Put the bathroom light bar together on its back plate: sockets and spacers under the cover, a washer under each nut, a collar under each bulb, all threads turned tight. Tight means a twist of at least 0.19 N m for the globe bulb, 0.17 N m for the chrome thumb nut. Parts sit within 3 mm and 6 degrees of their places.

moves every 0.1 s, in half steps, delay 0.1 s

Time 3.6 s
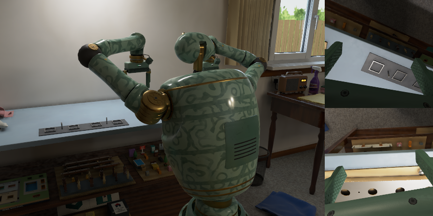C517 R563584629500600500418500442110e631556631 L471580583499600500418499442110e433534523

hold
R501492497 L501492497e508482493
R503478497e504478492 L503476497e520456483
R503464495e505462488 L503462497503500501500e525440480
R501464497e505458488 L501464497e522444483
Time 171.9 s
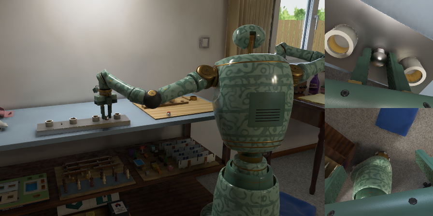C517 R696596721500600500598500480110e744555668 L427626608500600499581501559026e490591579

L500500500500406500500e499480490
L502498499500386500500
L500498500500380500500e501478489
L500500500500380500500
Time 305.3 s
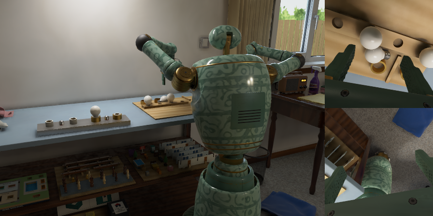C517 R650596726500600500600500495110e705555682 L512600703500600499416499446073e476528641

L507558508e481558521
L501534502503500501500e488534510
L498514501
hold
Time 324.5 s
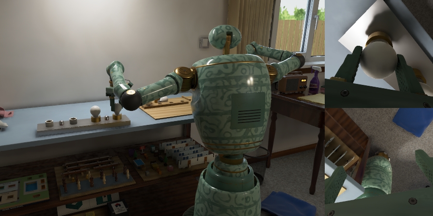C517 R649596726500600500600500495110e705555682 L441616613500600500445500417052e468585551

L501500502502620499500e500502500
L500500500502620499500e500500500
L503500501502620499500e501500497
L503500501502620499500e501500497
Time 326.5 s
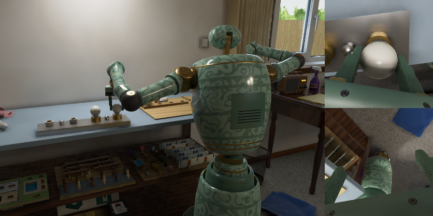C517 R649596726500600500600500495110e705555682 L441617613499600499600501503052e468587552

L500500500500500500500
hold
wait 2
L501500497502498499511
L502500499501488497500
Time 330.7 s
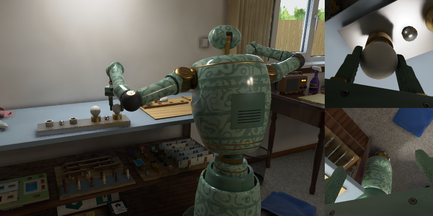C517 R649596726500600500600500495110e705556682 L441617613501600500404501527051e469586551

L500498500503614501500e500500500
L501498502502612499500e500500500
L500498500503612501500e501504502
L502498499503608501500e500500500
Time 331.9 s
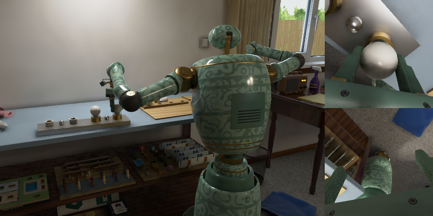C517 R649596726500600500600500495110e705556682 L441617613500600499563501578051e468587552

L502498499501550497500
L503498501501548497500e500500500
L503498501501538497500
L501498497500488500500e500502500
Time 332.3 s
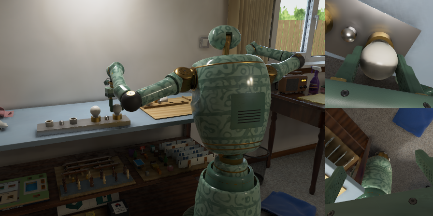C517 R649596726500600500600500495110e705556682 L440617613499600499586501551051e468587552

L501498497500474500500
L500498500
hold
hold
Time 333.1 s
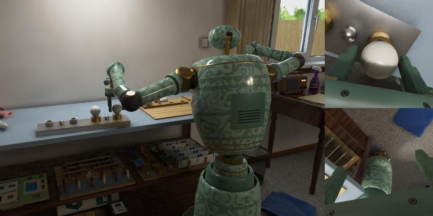C517 R649596726500600500600500495110e705556682 L440617613499600498584501554065e468587552

hold
hold
L497488505
L492472515
L488454535
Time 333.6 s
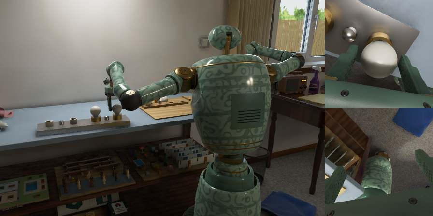C517 R649596726500600500600500495110e705556682 L440616614499600499583501555065e468586552

L487446552
L494452573
L504468587
L511482597
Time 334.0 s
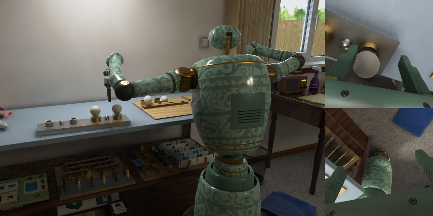C517 R649596726500600500600500495110e705556682 L438606627499600498583501555065e460577562

L515492596
L514496577
L510496551
L503498524
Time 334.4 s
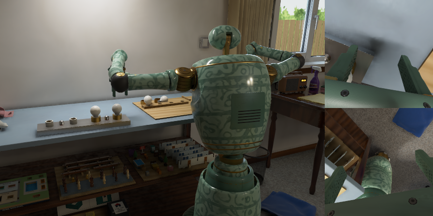C517 R649596726500600500600500495110e705556682 L441604646499600498583502555065e453571577

hold
hold
hold
L500498500
hold
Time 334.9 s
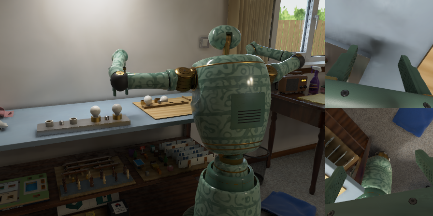C517 R649596726500600500600500495110e705556682 L441604647499600498583502555065e452570580

hold
L502500499500498500500
hold
L503502501501498497500
hold
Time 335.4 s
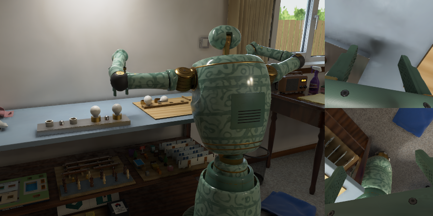C517 R649596726500600500600500495110e705556682 L441604648499600498583502556065e452570580

L501502502e501506502
L503502501500498500500e501506502
L503502503499496498500
L503502503501496497500e501500502
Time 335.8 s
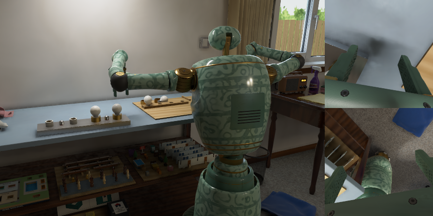C517 R649596726500600500600500495110e705556682 L441605648500600499582500557065e452570580

L504504505e501500502
L504504505501496497500e501498502
L504502507e499498503
L504502507500496500500e499498504
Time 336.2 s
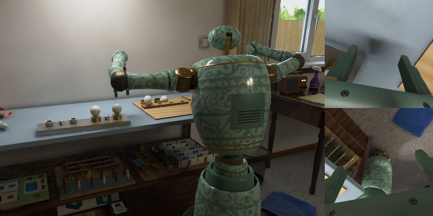C517 R649596726500600500600500495110e705556682 L442606650502600500580498559065e452570581

L504502507500496500500e499498504
L505502509501496497500e499496504
L505500509e499496504
L505500509500496500500e499496504
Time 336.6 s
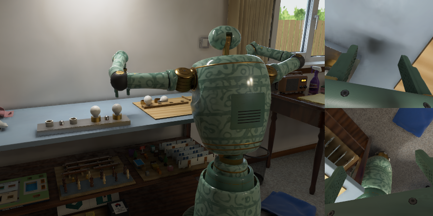C517 R649596726500600500600500495110e705556682 L443606651503600500579498561065e452569582

L505500509500496500500e499496504
L505500509e498496507
L504498507500496500500e498498507
L504498507e498496507
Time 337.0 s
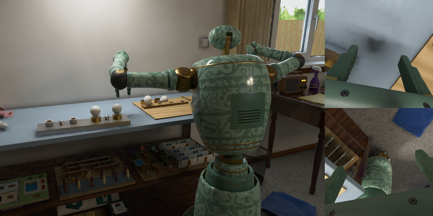C517 R649596726500600500600500495110e705556682 L444606653503600500578497563065e451568583

L502496508500496500500e497530516
Re500500500 L502496508500496500500e499500509
L502494508500496500500e499490504
L504488505503496501500e499486504
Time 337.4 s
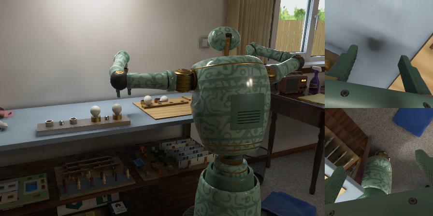C517 R649596727500600500600500495110e705557682 L444607655503600499576498565065e451570585

L501498502e498498507
L500498506499498503500e498498507
L499496504499496503500e498496507
L501494502501496502500e499498504
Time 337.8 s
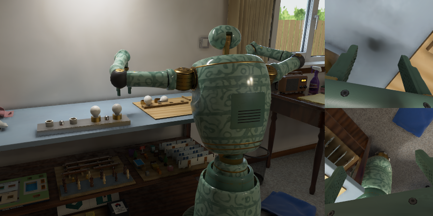C517 R649596727500600500600500495110e705556682 L445605657502600500574499567065e451568586

L501494502501496502500e499498504
L499496503e499498504
L499496503500498500500e499498504
L500496500500498500500e499498503
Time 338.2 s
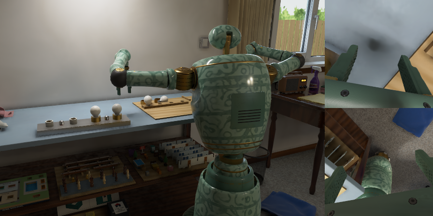C517 R649596726500600500600500495110e705555682 L444604657501600500572499569065e451567587

L500496500501498502500e499498503
Le499500503
L500498500500498500500e499500503
Le499498503
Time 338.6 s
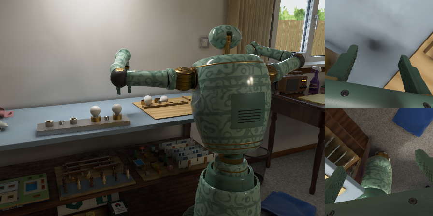C517 R649596726500600500600500495110e705555682 L444604658500600500571500570065e451567588

Le500498500
Le500500500
Le500500500
Le500500500
L499498498e500500500
hold
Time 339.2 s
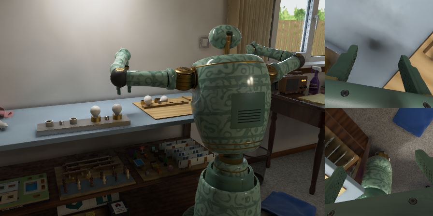C517 R649596726500600500600500495110e705555682 L444604658500600500571500571065e451567588

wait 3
L499498498
L497498497501498502500
L496498493
L495496491500496500500
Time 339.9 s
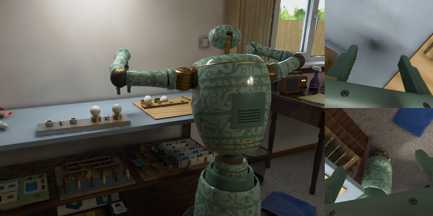C517 R649596726500600500600500495110e705555682 L444604657500600500570500571065e451567587

L495496491
L493496492500496500500
L490498488500494500500
L490498487500494500500
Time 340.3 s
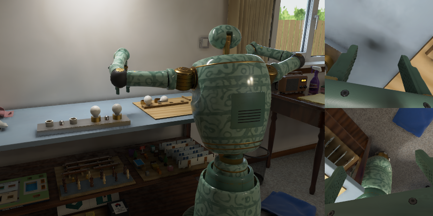C517 R649596726500600500600500495110e705555682 L442603656500600500568500573065e451567586

L491498486500494500500
L492498488499492498500
L494500487499492498500
L494502487499494498500
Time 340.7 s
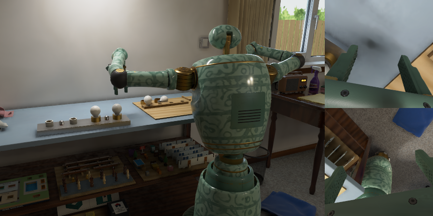C517 R649596726500600500600500495110e705555682 L440603653501600500564499577065e451567584

L494504487501494497500
L495504489501492496500e503506489
L497506490501492496500e503506489
L500508492503494495500e503504491
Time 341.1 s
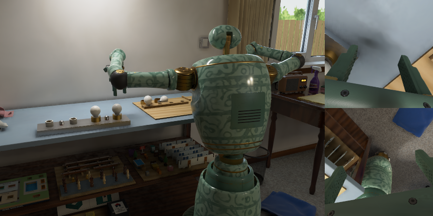C517 R649596726500600500600500495110e705556682 L439604651503600501561498580065e452568582

L501510496502496493500e501504491
L504510499502496493500e501504497
L506512505502498493500e500502500
L509512508502498493500e501500502
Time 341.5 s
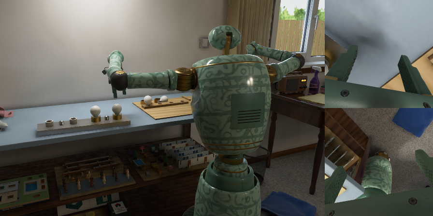C517 R649596726500600500600500495110e705556682 L440606650508600502557494582065e452569580

L511510509502500493500e499498504
L513508515502500493500e499498509
L515506521501502496500e498496513
L515506522501504496500e497496518
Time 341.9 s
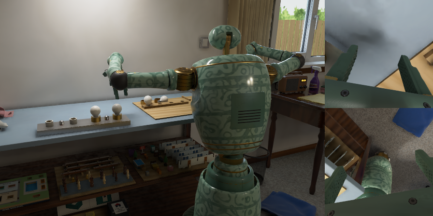C517 R649596726500600500600500495110e705556682 L442609653513599504556490582065e452569581

L518504524501504496500e495494518
L518500526501504496500e495492523
L517496528501506497500
L518494530502508499500
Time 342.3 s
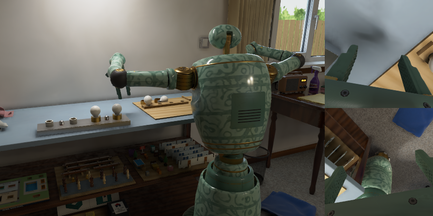C517 R649596726500600500600500495110e705555682 L446609658516599503559488580065e451567586

L518492530501508502500
L518488530501506502500
L517484528501506502500
L514482525499508504500
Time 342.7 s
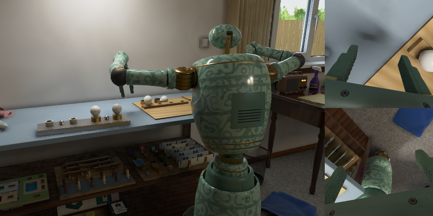C517 R649596726500600500600500495110e705555682 L449607665515599503563488577065e450566592

L512482524500508506500
L511482522500506506500
L510480520500504506500
L508478518500504506500
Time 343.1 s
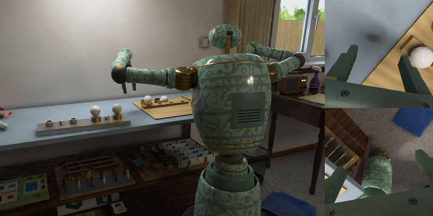C517 R649596726500600500600500495110e705555682 L452604670511599502567491573065e450564598

L505478515499504509500
L504480511499504509500
L503480510500504506500
L502482508500502506500
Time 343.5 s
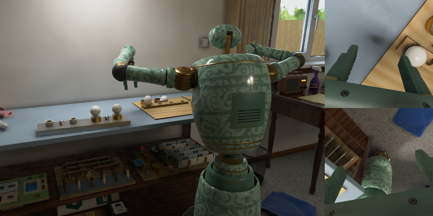C517 R649596726500600500600500495110e705555682 L453599674505600501570496571065e450562602

L502484506500502506500
L502486506499502504500
L501488504499500504500
L499490503
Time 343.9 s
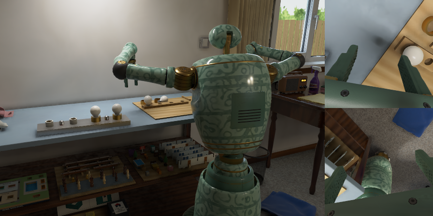C517 R649596726500600500600500495110e705555682 L453596675502600500571499570065e450560605

Le498558526
L500496500
hold
hold
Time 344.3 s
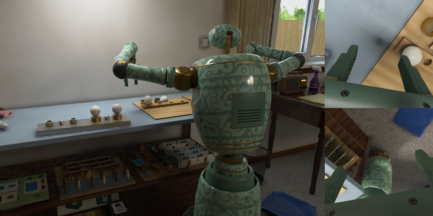C517 R649596726500600500600500495110e705555682 L453595676501600500571499571065e450559606

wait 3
L502500499
Le497560524
Le497560524
Le501476497
Le501476497
L500500500501500502500
hold
L503500501500500500503
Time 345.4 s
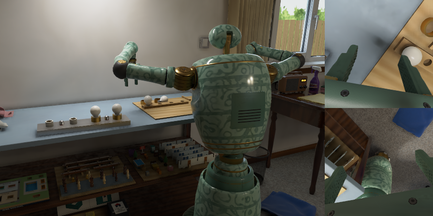C517 R649596726500600500600500495110e705555682 L453595676500600500571500571065e450559606

L507504508500498500500
L513512521500492500500e502488520
L524524543499476498500e506476534
L532532563500458500500e512470551
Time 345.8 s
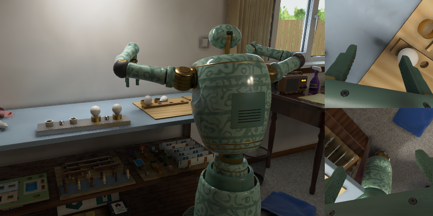C517 R649596726500600500600500495110e705555682 L455597679500600500567500574068e451558608

L538540574498446501500e517466568
L541544577500442500500e524476576
L541550577500440500500
L538556574500440500500
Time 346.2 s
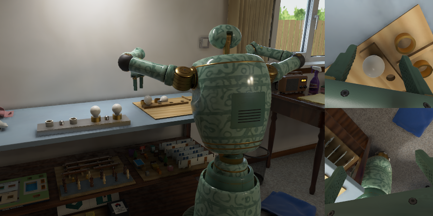C517 R649596726500600500600500495110e705555682 L462605693500600499539501592068e455552621

L534564563501448502500
L528570550503460501500e526504557
L516560531502478499500e517508534
L506542513
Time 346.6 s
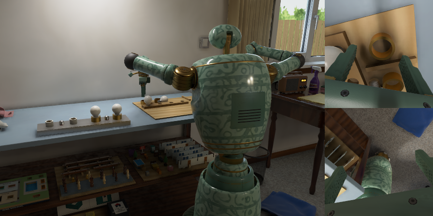C517 R649596726500600500600500495110e705555682 L469619707499600499502501600068e461552636

L503524501
L502510499
hold
hold
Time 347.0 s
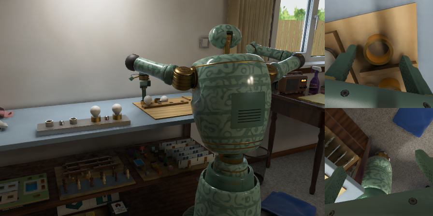C517 R649596726500600500600500495110e705555682 L470625708500600499499501600068e462554639

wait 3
L499498498
hold
hold
L499500498
hold
hold
L499510498
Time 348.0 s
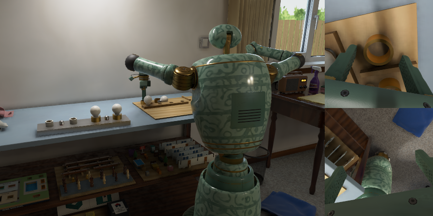C517 R649596726500600500600500495110e705555682 L470625708500600499499501600068e461555638

L499522498
L499530498e503498503
L502528499503500501500e501502504
L502518499e501502502
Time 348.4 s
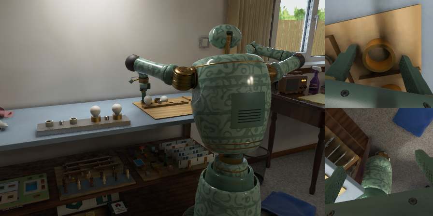C517 R649596726500600500600500495110e705555682 L469630708500600499499501600068e462555639

L501510497e500502500
hold
hold
L500498500
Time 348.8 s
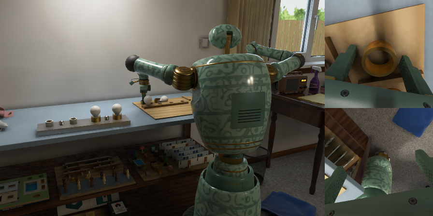C517 R649596726500600500600500495110e705555682 L470632708499600500499500600068e462556639

L500498500500500500460
L500498500500500500460
L500498500500500500460
L500498500500500500490
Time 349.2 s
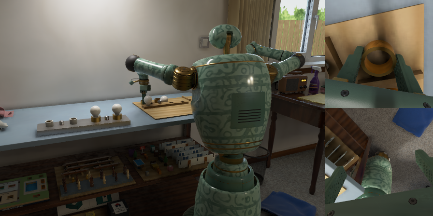C517 R649596726500600500600500495110e705555682 L470632708499600500499500600048e462556639

L501498497500500500490
L501500497500500500490
hold
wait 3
L500482500
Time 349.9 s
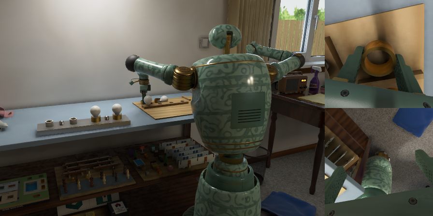C517 R649596726500600500600500495110e705555682 L470632708499600500499500600048e462556639

L499460498
L498426494
L496398487498498501500
L486384469482496510500
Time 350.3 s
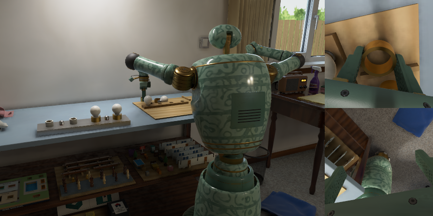C517 R649596726500600500600500495110e705555682 L470624708499600500499500600048e462552638

L473386448467492521500e528432504
L462402426465488523500e520440490
L452424406473484521500
L440454389479482519500
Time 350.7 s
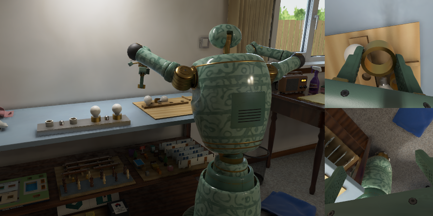C517 R650596727500600500600500495110e705555682 L465601698488598483492516598048e465538635

L436478382484482517500
L435492380488482514500
L434498382493480511500e467516401
L432498383497480509500e467534393
